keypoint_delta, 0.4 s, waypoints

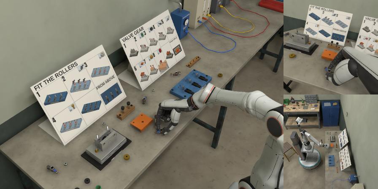R 96 1077 965, -31 91 -26, -72 -4 69, 3, tips 22 49 176, 23 84 178, 9 62 99, -14 57 88, -30 57 79. Base. Camera 1099, 0 67 75, 100 0 0

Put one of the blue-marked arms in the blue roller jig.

R500487500497500504504500498t500503499i500497499m500501498r500501498l500500499 B500500500
